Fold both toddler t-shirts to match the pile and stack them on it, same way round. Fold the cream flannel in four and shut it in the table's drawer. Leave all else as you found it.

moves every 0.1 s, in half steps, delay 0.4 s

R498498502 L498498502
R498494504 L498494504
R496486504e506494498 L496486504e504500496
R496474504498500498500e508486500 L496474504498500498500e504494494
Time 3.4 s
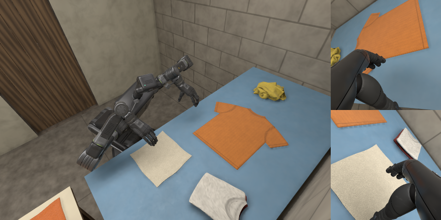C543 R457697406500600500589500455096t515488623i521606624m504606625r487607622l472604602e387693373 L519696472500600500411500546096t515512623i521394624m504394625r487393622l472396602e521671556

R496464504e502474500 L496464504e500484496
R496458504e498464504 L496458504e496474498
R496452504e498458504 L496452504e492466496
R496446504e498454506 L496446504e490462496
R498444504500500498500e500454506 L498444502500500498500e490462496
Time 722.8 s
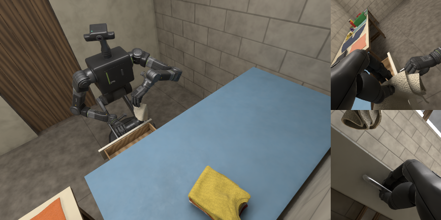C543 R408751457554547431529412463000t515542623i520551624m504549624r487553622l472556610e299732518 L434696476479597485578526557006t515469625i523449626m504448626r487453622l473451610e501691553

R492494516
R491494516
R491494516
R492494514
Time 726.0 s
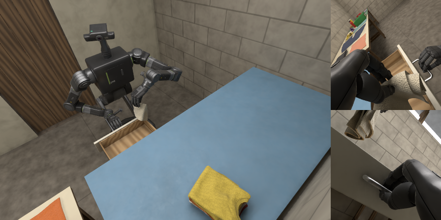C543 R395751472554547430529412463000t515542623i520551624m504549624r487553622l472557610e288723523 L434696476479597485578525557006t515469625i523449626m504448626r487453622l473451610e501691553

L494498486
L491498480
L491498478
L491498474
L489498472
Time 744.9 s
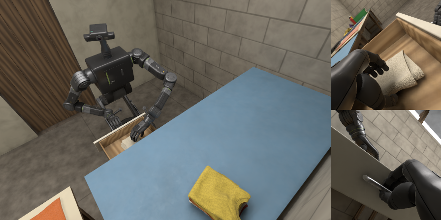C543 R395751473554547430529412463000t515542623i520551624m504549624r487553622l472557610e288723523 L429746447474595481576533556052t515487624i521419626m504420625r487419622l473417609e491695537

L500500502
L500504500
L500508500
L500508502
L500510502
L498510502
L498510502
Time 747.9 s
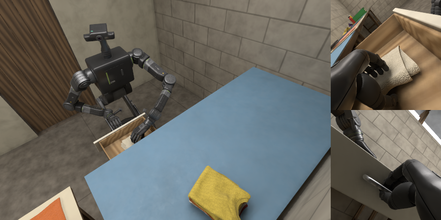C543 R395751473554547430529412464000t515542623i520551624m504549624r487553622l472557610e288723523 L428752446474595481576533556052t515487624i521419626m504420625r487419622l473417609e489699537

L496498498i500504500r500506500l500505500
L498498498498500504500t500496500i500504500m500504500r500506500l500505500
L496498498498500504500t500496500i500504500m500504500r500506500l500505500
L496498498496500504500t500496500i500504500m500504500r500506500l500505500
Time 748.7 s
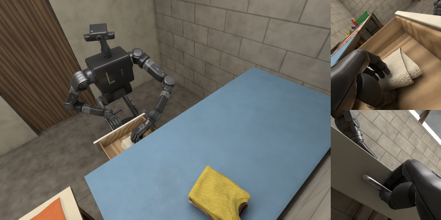C543 R395751473554547430529412464000t515542623i520551624m504549624r487553622l472557610e288723523 L427752445469593478575537555031t515477624i521431625m504431625r487433622l472432609e487702538

Rr501496498l500496499 L496498498t500495500i500504500m500505500r500506499l500505500
L496498498498500504500t499495500i500504500m500505500r500507499l500505500
L496498496496500504500t499495500i500504500m500505500r500506500l500505500
Lt500495500i500504500m500505500r501505500l500505500
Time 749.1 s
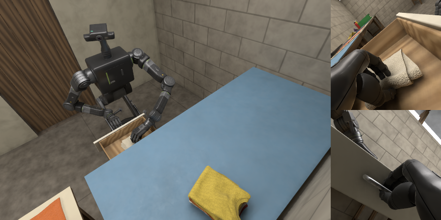C543 R395751473554547430529412464000t515542623i520551624m504549624r487553622l472557610e288723523 L426751444467592477574540554022t515473624i521435625m504436625r487441622l472438609e486703538

Rl501496499 L496500498498500502500t500494500i500505500m500505500r501506500l500505500
L498498498498500502500t500493500i500505500m500506500l500505500
Lt500492499i500506500m500506499l501505500
Lt500496499i500507500m500507499
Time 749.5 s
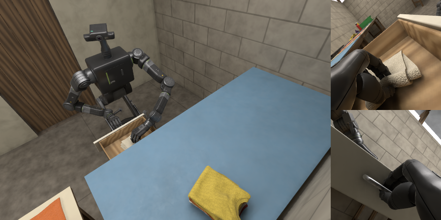C543 R395751473554547430529412464000t515542623i520551624m504549624r488552622l471556610e288723523 L425751443465590475573543553013t515469625i521440625m504441626r487448622l472444609e485705538

Li500508499m500508499
Li500510497m500508498
Lt500487497i500507498m500504498
L502500502t501479495i499509497m501504497
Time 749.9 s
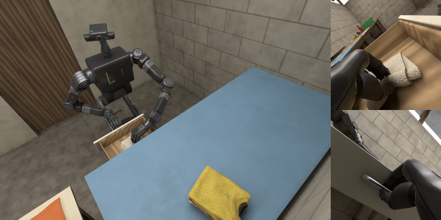C543 R395751473554547430529412464000t515542623i520551624m504549624r488552622l471556610e288723523 L424751443464590474572544553009t515468626i521443627m504445627r488452622l472450609e484706538

Lt502473492i499512496m501506496
Lt502473491i499513495
Lm501508496
hold
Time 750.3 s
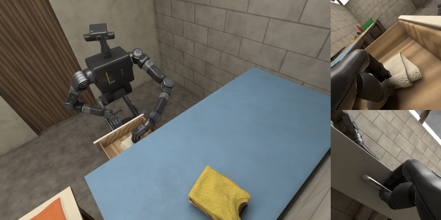C543 R395751473554547430529412464000t515542623i520551624m504549624r488552622l471556610e288723523 L424751443464590474572544553008t515470626i521447626m503447627r488453622l473451609e484706538

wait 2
L500494502
L500488502
Rr500497499l502496499 L500482502
L500476502502500498500
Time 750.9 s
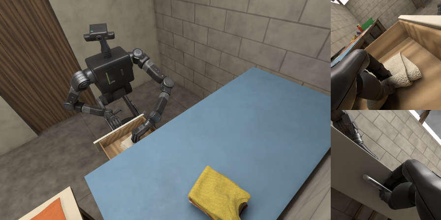C543 R395751473554547430529412464000t515542623i520551624m504549624r488552622l471556610e288723523 L424751443464590474572544553006t516468626i522447626m504446627r488453622l473451609e484706538

L500472504
Rl501496499 L500468504
L502470504
Rr501496498 L502468502e514474496
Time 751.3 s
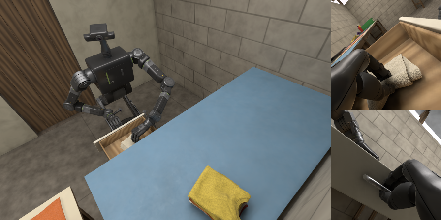C543 R395751473554547430529412464000t515542623i520551624m504549624r487553622l472556610e288723523 L424749443465590475573543553006t516468626i522447626m504446627r488453622l473451609e486704538

L502466502502500498500e514470494
L500466504e514472496
Rr500497499 L500468504
L500470504
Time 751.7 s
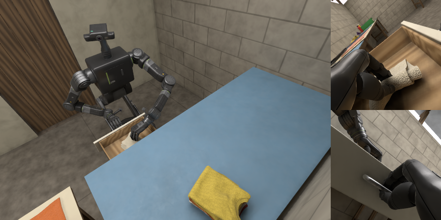C543 R395751473554547430529412464000t515542623i520551624m504549624r488552622l472556610e288723523 L425742444465590475573543553006t516468626i522447626m505446627r488453622l473451609e488700538

L500470502500502498500
Rr501496498 L502474504
L502478504
L502482502502500500500
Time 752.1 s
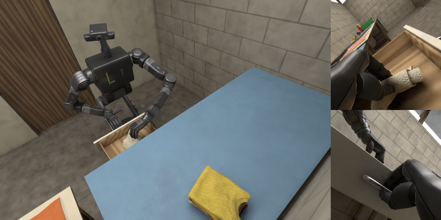C543 R395751473554547430529412464000t515542623i520551624m504549624r487552622l472556610e288723523 L424737444466591476573542554006t516468626i522447626m505446627r488453622l473451609e491695537

hold
Rr500497499
L500498502
hold
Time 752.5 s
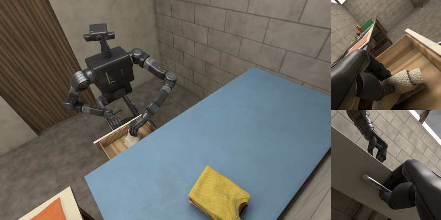C543 R395751473554547430529412464000t515542623i520551624m504549624r488552622l472556610e288723523 L425732445467591477574541553006t516468626i522447626m505447627r488453622l473451609e492693537

hold
Rr501496498
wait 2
L500490502500500498500
Rr500497499 L500480502502500496500
L500470504502500496500
L500464504504500494500
Rr501496498 L504460506504498494500e512456494
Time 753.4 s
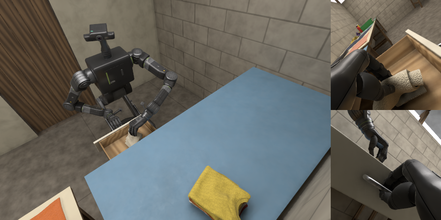C543 R395751473554547430529412464000t515542623i520551624m504549624r488552622l472556610e288723523 L425732445467592477574540554006t516468626i522447626m505447627r488453622l473451609e492692537

L504456508506498492500e512452494
L506456510506500492500e512452496
L506454512506500492500e512454496
Rr500497499 L510454514506500492500e512454500
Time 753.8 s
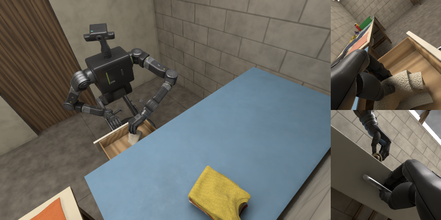C543 R395751473554547430529412464000t515542623i520551624m504549624r487552622l472556610e288723523 L425725445471593479576536555006t516468626i522447626m505447627r488453622l473451609e494685535

L512456514506500490500e510456502
L516456515508500490500e508454502
Rr501496498 L519458519510500488500
L525458525510498488500
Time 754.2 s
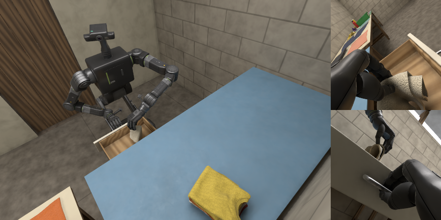C543 R395751473554547430529412464000t515542623i520551624m504549624r487552622l472556610e288723523 L426717448476595482577530556006t516468626i522447626m505447627r488453622l473451609e496676535

L531458531510498488500
L537462535510498488500
L539466537510500488500
L541474537510500488500
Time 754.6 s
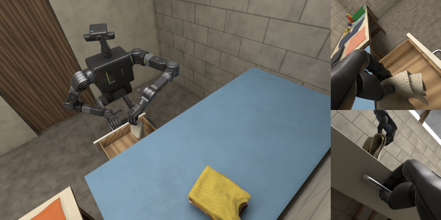C543 R395751473554547430529412464000t515542623i520551624m504549624r487552622l472556610e288723523 L430709451484598487579520558006t516468626i522448626m505447626r488453622l473451609e498667536

L541482539512500488500e513466526
L541490537512498486500
L541496537512498486500
Rr500497499 L541500537510498486500
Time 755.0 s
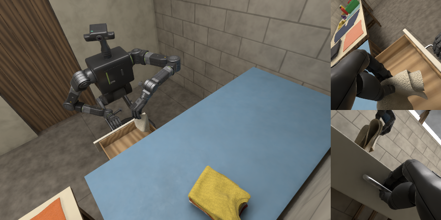C543 R395751473554547430529412464000t515542623i520551624m504549624r487552622l472556610e288723523 L438703458492599493580510560006t516468626i522448626m505447626r488453622l473451609e501661541

L541500535510498488500
L539500535510500488500
Rr501496498 L537500531510500488500
L533502527510498490500
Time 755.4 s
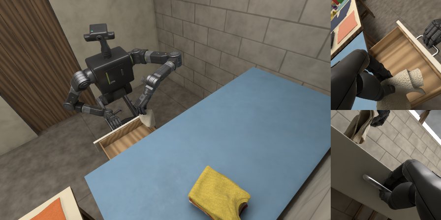C543 R395751473554547430529412464000t515542623i520551624m504549624r487552622l472556610e288723523 L447702466502600500579499561006t516468626i522448626m505447626r488453622l473451609e504656546

Rl501496499 L529502525508498492500e504486516
L525508521506500494500
L523514519504500494500
L518520515504500496500
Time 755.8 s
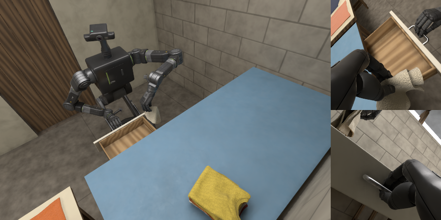C543 R395751473554547430529412464000t515542623i520551624m504549624r487552622l472556610e288723523 L455702472509599506578489561006t516468626i522448626m505447626r488453622l473451609e505654550

L516518513504500496500
Rl501495499 L510512508
hold
hold
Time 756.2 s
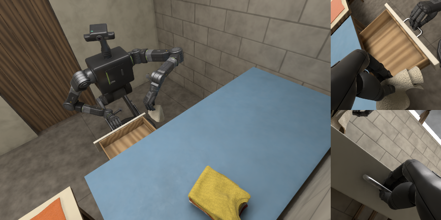C543 R395751473554547430529412464000t515542623i520551624m504548624r487552622l471556610e288723523 L459705476513599510577484561006t516469626i522448626m505447626r488453622l473451609e507653553

hold
Rl501495498 L500498502
hold
hold
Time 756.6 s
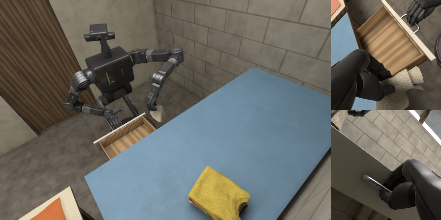C543 R395751473554547430529412464000t515542623i520551624m504548624r487552622l471556610e288723523 L461707477514598511577482561006t516469626i522448626m505447626r488453622l473451609e507654554

Rl502495499
hold
hold
hold
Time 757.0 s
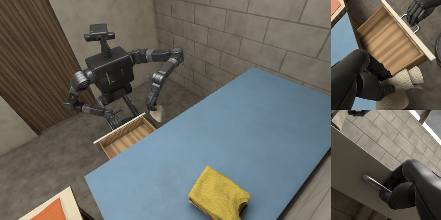C543 R395751473554547430530412464000t515542623i520551624m504548624r487552622l471556610e288723523 L461707477514598511577482561006t516469626i522448626m505447626r488453622l473451609e507654554

hold
Rr500497499
hold
L502502502
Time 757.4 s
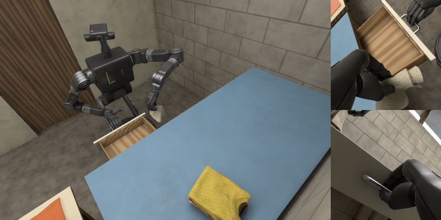C543 R395751473554547430530412464000t515542623i520551624m504548624r487552622l471556610e288723523 L461707477514598511577482561006t516469626i522448626m505447626r488453622l473451609e507654554

Rr501496498 L506508504
L508512506
L508512506502500498500
Rl502494498 L508514506
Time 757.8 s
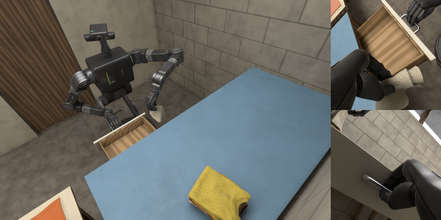C543 R395751473554547430530412464000t515542623i520551624m504548624r487552622l471556610e288723523 L461707477514598511577482561006t516469626i522448626m505447626r488453622l473451609e507654554

Rr501497499 L508516506502500498500
L508518506
L506518506502500498500
L504520504
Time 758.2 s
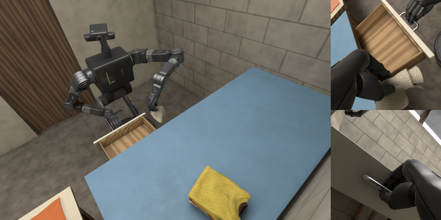C543 R395751473554547430529412464000t515542623i520551624m504548624r487552622l471556610e288723523 L462710478515598511577481561006t516469626i522448626m505447626r488453622l473451609e507655555

Rl502495498 L502520502502500496500
L500524500
L498526500e498502494
L496528498502500498500
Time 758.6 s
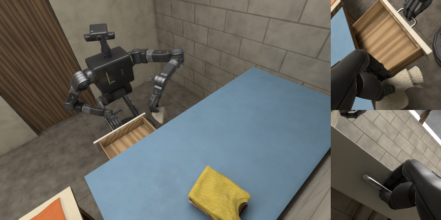C543 R395751473554547430530412464000t515542623i520551624m504548624r488552622l471556610e288723523 L464714479516598512577480561006t516469626i522448626m505447626r488453622l473451609e508657556

L494528496502500496500
Rl502496499 L492528494
L492524492502500498500
L488516490504500498500
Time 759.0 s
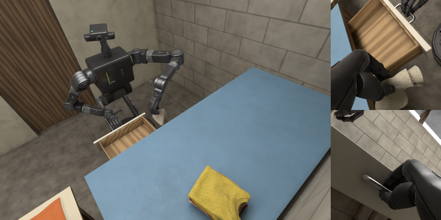C543 R395751473554547430530412464000t515542623i520551624m504548624r488552622l472556610e288723523 L464719478517598513577478561006t516469626i522448626m505447626r488453622l473451609e507658554

L484510489504500496500
L480508487
L477506483502500496500
Rr500496498l501495498 L475506481
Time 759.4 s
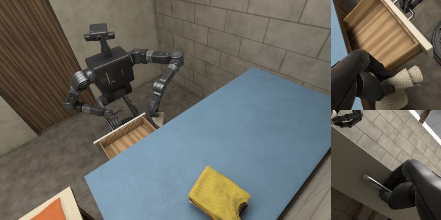C543 R395751473554547430529412464000t515542623i520551624m504548624r488552622l472556610e288723523 L461724477519597515576475560006t516469626i522448626m505448626r488453622l473451609e506660551

L471504477502500496500
L469506477502500496500
L469504477502502496500
Rl502496499 L471506479502500496500e479494463
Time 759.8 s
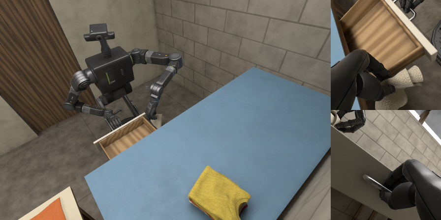C543 R395751473554547430529412464000t515542623i520551624m504548624r488552622l472556610e288723523 L458726474521596516576473560006t516469626i522448626m505448626r488453622l473451609e504660545

L471506479502500498500
L473508479502500498500
L475508481
L475510483502500498500
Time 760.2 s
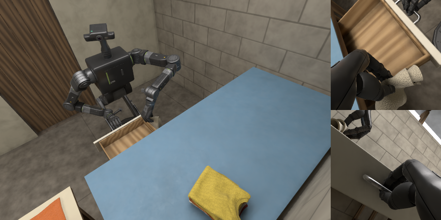C543 R395751473554547430529412464000t515542623i520551624m504548624r487552622l471556610e288723523 L452727469524596518575470559006t516469626i522448626m505448626r488453622l473451609e500660538

L477510483
L477512483
L477512483
L478514485500500498500
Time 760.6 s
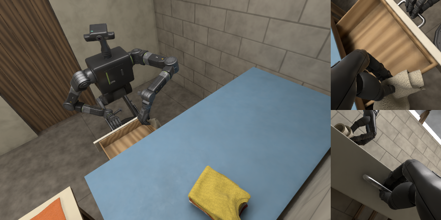C543 R395751473554547430529412464000t515542623i520551624m504548624r487552622l472556610e288723523 L447729465525595519575469559006t516468626i522448626m505447626r488453622l473451609e496661532

L480512485
L482512487
L482512487
L482514489e481502481
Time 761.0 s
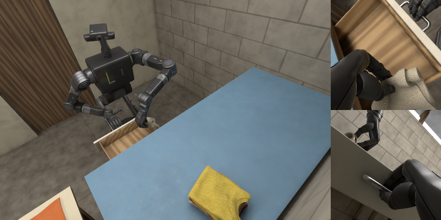C543 R395751473554547430529412464000t515542623i520551624m504548624r487552622l472556610e288723523 L442732461525595520575468558006t516468626i522448626m505447626r488453622l473451609e492663527

L484512487
L486510488500500498500
L486512490
Rt503524489 L488512490
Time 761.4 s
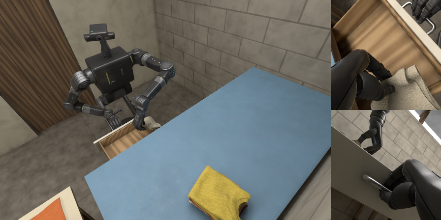C543 R395751473554547430529412464000t515542623i520551624m504548624r487552622l472556610e288723523 L438735459526595520574467558006t516468626i522448626m505447626r488453622l473451609e488664523

Rl501496499 L488510490
L490510492
L490510494502500500500
L492508494
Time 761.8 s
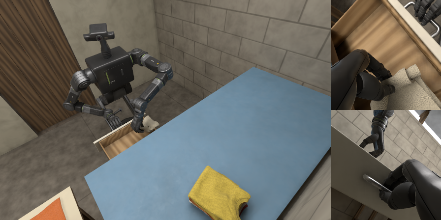C543 R395751473554547430529412464000t515542623i520551624m504548624r487552622l472556610e288723523 L435737456526594520574467558006t516468626i522448626m505447626r488453622l473451609e485665520

L494506496
L496502498
hold
hold
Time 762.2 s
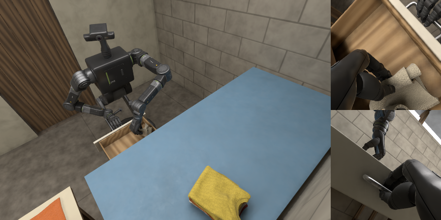C543 R395751473554547430529412464000t515542623i520551624m504548624r487552622l471556610e288723523 L433740454526594521574466558006t516469626i522448626m505447626r488453622l473451609e483667518

hold
L498502500
L496506496
L492508494
L490508492
L490510492
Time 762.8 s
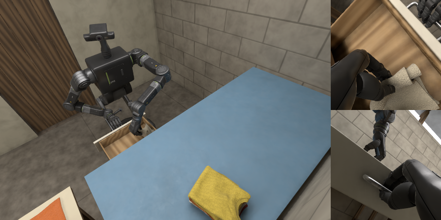C543 R395751473554547430529412464000t515542623i520551624m504548624r487552622l471556610e288723523 L432740454526594521574466558006t516469626i522448626m505447626r488453622l473451609e482668518

L488512490
L486512490498500500500
L486512488
L486512486
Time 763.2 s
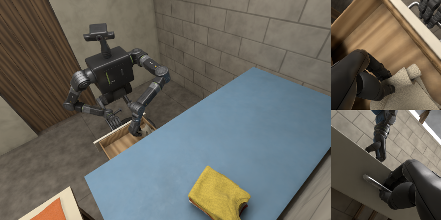C543 R395751473554547430529412464000t515542623i520551624m504548624r487552622l472556610e288723523 L431742452526594521574466558006t516469626i522448626m505447626r488453622l473451609e480669516

L484512487
L482512487
L480510487498500502500
L482510485e480522491
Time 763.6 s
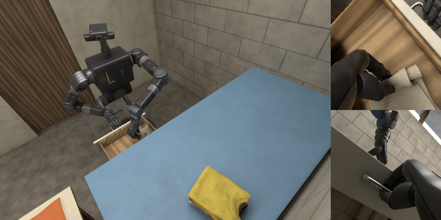C543 R395751473554547430529412464000t515542623i520551624m504548624r487552622l472556610e288723523 L428745450526594520574467558006t516468626i522448626m505447626r488453622l473451609e476672514

L482510485e478526491
L482510485e476526491
L480506485e476522491
L482506485e476520491
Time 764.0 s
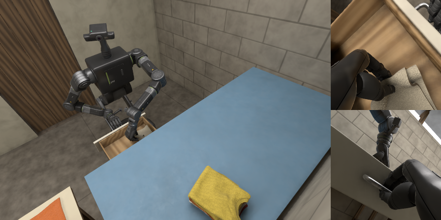C543 R395751473554547430529412464000t515542623i520551624m504548624r487552622l472556610e288723523 L424747447526595520574468559006t516468626i522448626m505447626r488453622l473451609e472675512

Rt502524489 L482504485e476518491
L484504485498500500500e476518493
L484502487e478518495
L486502488e478516495
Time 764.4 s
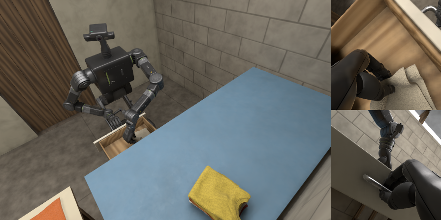C543 R395751473554547430529412464000t515542623i520551624m504548624r487552622l472556610e288723523 L420749444525595520574468559006t516468626i522448626m505447626r488453622l473451609e467679510

L488502488e480514495
L488500490
L492500492500502502500
L496498496
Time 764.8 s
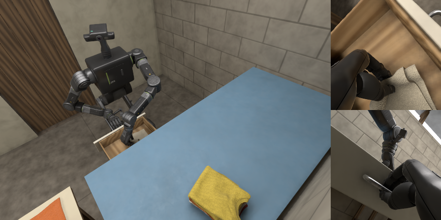C543 R395751473554547430529412464000t514542623i520551624m504548624r487552622l472556610e288723523 L417751441525595519574468559006t516468626i522448626m505447626r488453622l473451609e463683508

hold
hold
L500498500498498500500m500507497r500499500l499499500
L498498498498498502500t500484495i498502499m499499499r499492501l498493502
